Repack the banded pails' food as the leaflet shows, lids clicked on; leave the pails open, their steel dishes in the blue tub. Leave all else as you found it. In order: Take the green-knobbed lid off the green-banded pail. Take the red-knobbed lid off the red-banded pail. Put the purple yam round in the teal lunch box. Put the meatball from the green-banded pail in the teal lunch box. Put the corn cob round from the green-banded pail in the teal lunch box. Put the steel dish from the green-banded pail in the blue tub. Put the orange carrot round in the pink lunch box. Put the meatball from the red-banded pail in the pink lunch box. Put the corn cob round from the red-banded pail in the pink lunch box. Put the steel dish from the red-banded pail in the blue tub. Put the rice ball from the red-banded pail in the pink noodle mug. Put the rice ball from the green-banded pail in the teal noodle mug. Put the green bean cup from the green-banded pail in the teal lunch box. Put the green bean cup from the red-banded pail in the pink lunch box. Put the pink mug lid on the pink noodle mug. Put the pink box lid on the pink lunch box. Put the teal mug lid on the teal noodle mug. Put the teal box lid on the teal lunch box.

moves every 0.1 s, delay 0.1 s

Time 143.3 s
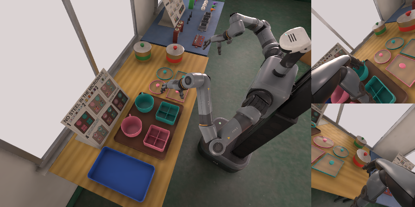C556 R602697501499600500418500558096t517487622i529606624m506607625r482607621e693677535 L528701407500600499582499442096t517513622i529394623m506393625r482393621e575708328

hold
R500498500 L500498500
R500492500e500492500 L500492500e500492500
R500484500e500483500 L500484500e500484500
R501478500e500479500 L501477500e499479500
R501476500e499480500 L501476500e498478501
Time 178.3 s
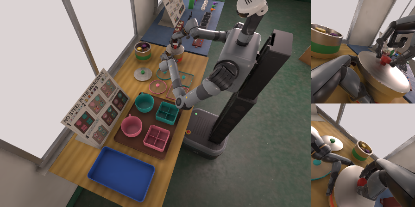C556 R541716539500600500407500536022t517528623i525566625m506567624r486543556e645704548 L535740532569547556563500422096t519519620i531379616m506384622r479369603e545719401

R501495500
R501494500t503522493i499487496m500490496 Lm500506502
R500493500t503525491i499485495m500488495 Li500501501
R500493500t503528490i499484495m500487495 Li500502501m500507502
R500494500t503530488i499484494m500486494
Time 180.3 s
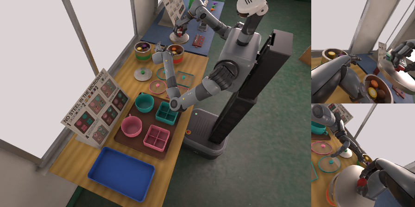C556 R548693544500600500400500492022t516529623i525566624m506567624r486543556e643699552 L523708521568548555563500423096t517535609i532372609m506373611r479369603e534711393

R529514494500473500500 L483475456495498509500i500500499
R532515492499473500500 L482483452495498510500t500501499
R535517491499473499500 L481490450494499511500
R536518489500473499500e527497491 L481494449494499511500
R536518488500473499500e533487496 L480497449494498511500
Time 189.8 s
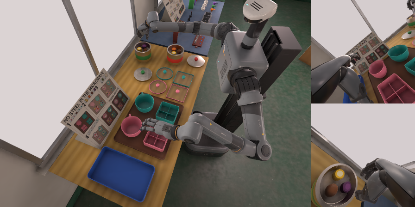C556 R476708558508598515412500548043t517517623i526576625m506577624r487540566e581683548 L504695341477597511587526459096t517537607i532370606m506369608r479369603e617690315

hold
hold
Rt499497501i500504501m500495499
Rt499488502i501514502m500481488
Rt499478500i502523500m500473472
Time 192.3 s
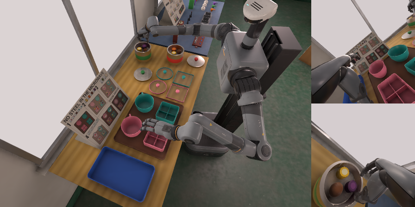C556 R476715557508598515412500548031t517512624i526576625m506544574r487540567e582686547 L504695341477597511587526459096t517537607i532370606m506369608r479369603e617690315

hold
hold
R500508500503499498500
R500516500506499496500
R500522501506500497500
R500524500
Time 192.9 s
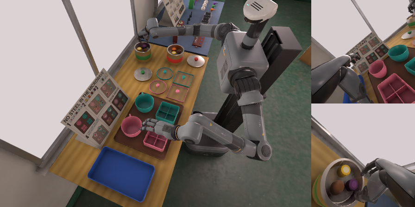C556 R476719557511597520412501547029t517515624i526577625m506544575r487540567e582687547 L505695341477597511587526459096t517537607i532370606m506369608r479369603e617690315

R500521500501500500500
R500514501
R500507500
hold
hold
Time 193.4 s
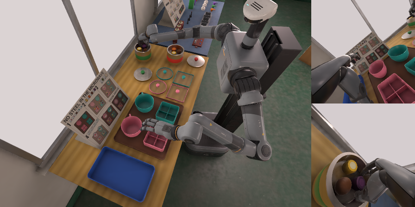C556 R476728558512597523412500548029t517515624i526577625m506544575r487540567e582690545 L504695341477597511587526459096t517537607i532370606m506369608r479369603e617690315

R501500500
Rt500503500i500497500
R500500500t500505500i499495500
Rt500505500i499494500
Rt500505500i499494500
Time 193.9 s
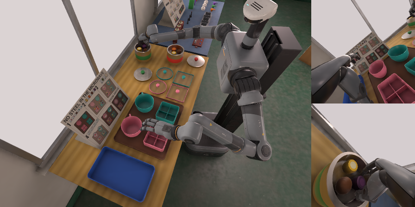C556 R476728557512597523412500548024t517518624i526573625m506544575r487540567e582690545 L504695341477597511587526459096t517537607i532370606m506369608r479369603e617690315

Rt500504500i499494500
Rt500501499i500497499
Rt501506499i500494498m500500499r500500498
Rt501511498i499490497m500500497r500500497
Rt501513498i499489497r500500497
Rm500500497r500500497
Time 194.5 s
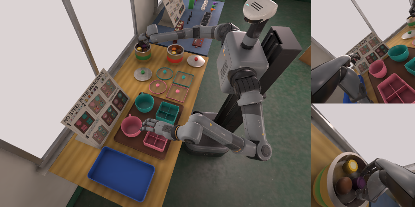C556 R476728557512597523412500548020t517520623i526569625m506544574r487540565e582690545 L504695341477597511587526459096t517537607i532370606m506369608r479369603e617690315

Ri499488497m500500497r500500497
Rt502511498m500500497r500500497
Rm500500497r500500497
R500498500
R500487500m500500497r500501497
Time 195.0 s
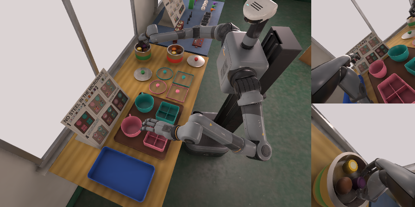C556 R476728557512597523412500548018t516522623i525569624m506544569r487540561e582690545 L504695341477597511587526459096t517537607i532370606m506369608r479369603e617690315

R500474499
R502462494500497500500
R505457487500494499500m500500497r500501498e500485508
R510468473499489499500e506490509
R514484461498484499500
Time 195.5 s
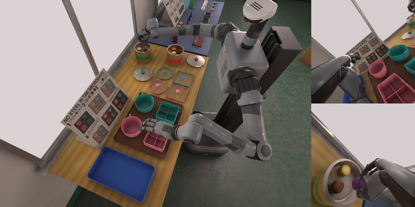C556 R477713555511597523410500543018t516522623i525569624m506544566r487541558e582685548 L504695341477597511587526459096t517537607i532370606m506369608r479369603e617690315

R515495456497481499500
R515499455497481500500
R515501455497481499500
R515501455497481499500
R515500455497481500500
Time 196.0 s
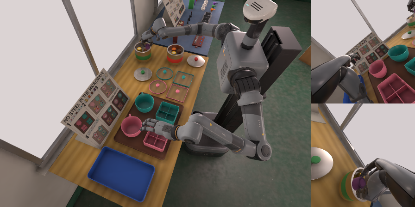C556 R485709531504597522401501511018t516522623i525569624m506544564r487542556e588687550 L504695341477597511587526459096t517537607i532370606m506369608r479369603e617690315

R516500455497481499500
R515501455497481499500
R515501455497481499500
R515501456498481499500
R515500456498481499500e497501498
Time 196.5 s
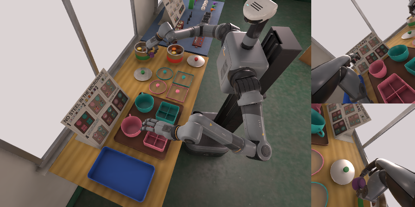C556 R493709506497598518403502475018t516522623i525569624m506544564r487542556e590690550 L504695341477597511587526459096t517537607i532370606m506369608r479369603e617690315

R515500456497482499500
R515500456497482499500
R515500456498481499500
R514499456498481498500t503511498m500501500r500501500
R514500456498481498500
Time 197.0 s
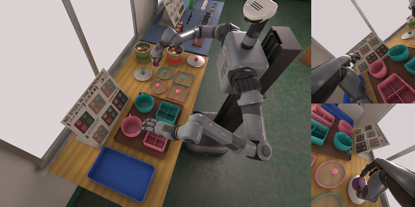C556 R502709482492599513419501442018t516522623i525569624m506544564r487542556e587691547 L504695341477597511587526459096t517537607i532370606m506369608r479369603e617690315

R515500456498481498500
R515500456498481498500
R514500456498481498500
R514500456498482498500
R514500456498482498500
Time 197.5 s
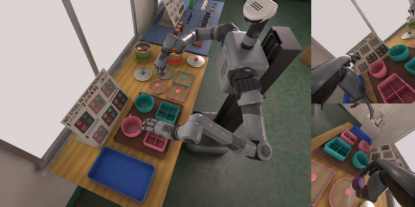C556 R510709457492599508445502416019t517522623i525569624m506545564r486543556e577693540 L504695341477597511587526459096t517537607i532370606m506369608r479369603e617690315

R514500457499481498500
R514500457499481498500
R514499456498481498500
R515499456498481498500
R514500456499482498500
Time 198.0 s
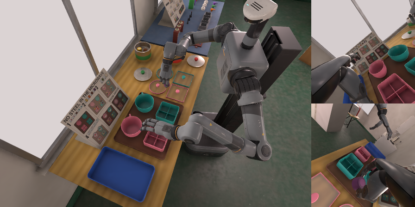C556 R518709432494600503479502402019t517522623i525569624m506545564r486543556e565693527 L504695341477597511587526459096t517537607i532370606m506369608r479369603e617690315

R514501456499482498500
R514505456498481498500
R514512458498482498500
R511522467499486499500
R508530477499490499500
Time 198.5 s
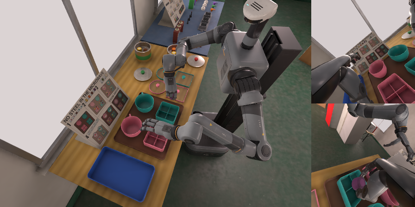C556 R526712407498600500514500401019t517522623i525569624m506545564r486543556e555692508 L504695341477597511587526459096t517537607i532370606m506369608r479369603e617690315

R504530488499495499500
R501525497
R500516500
R500508500
hold
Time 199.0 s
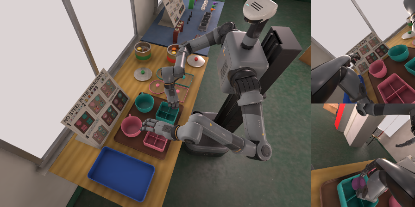C556 R528725401499600499524500403019t517522623i525569624m506545564r486543556e556696503 L504695341477597511587526459096t517537607i532370606m506369608r479369603e617690315

hold
hold
R500509502
R499518503500500501500
R499522502
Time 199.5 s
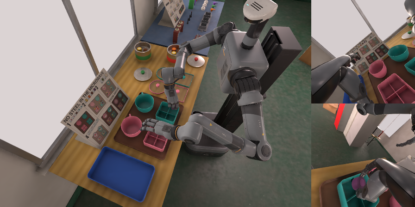C556 R528728401499600499523499403019t517522623i525569624m506545564r486543556e557697504 L504695341477597511587526459096t517537607i532370606m506369608r479369603e617690315

R499521501
R501520501
R501518500
R500514500
R500510500
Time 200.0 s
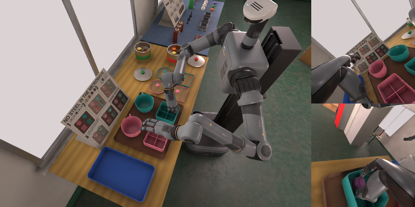C556 R528739401498600499523500403019t517522623i525569624m506545564r486543556e560700504 L504695341477597511587526459096t517537607i532370606m506369608r479369603e617690315

R500505500
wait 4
R499501501
hold
hold
Rt500508498i499492498
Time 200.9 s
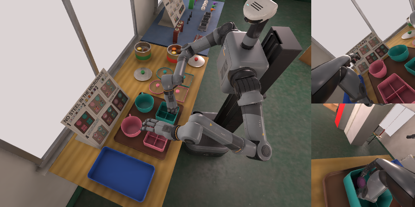C556 R528742401498600499523500403018t517522623i526569625m506545564r486543556e560701504 L505695341477597511587526459096t517537607i532370606m506369608r479369603e617690315

Rt500503500i500497500
Rt500499500i500501500
Rt500498500i500501500
Rt500497500i500501499
R500500500
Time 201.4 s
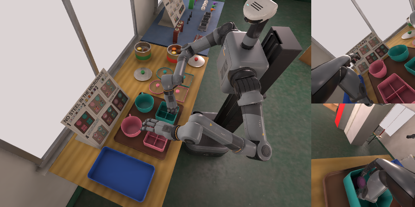C556 R528742401498600499523500403021t517521623i526572625m506545564r486543556e560701504 L505695341477597511587526459096t517537607i532370606m506369608r479369603e617690315

hold
hold
Rt500497500
R500499500
R500497500t500497500
R500487500
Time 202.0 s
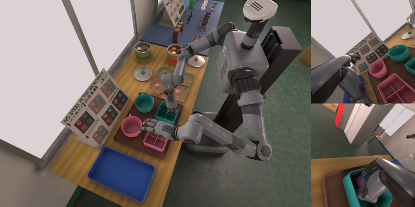C556 R527742401498600499523500403022t518520623i526572624m506545564r486543556e560701504 L504695341477597511587526459096t517537607i532370606m506369608r479369603e617690315

R500475501m500500501
R499463502t499501500i500501500m500499505r500499505
R499454505i500501501m500498507r500497506
R496452514500503499500i500501501m500499507r500498507
R492456524500506499500m500500506r500499505
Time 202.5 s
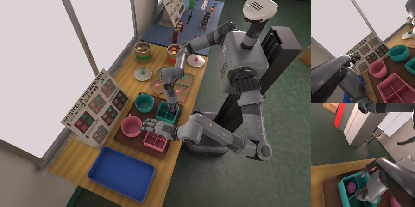C556 R527726403497600499523499403023t517519623i526573624m506544568r487541560e557696505 L504695341477597511587526459096t517537607i532370606m506369608r479369603e617690315

R488466536500508499500r500500504
R485477545500510499500m500500503
R483489550500511498500
R482497551500511498500m500500501r500500501
R482500551500511498500
